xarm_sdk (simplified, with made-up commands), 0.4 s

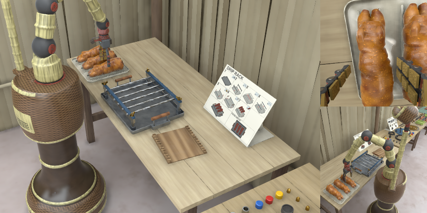R 534 79 96, -1 0 -100, 41 91 -1, 98. Base. Camera -1076 -1767 1462, 62 53 -58, 65 -76 0
arm.set_servo_cartesian([534.2, 79.1, 95.9, -179.6, -0.4, 155.8])
arm.set_gripper_position(629)
base.move(0.0, 0.0, 0.0)

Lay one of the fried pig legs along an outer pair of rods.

arm.set_servo_cartesian([533.5, 79.5, 41.6, -179.7, -0.2, 155.8])
base.move(0.1, 0.2, 0.0)
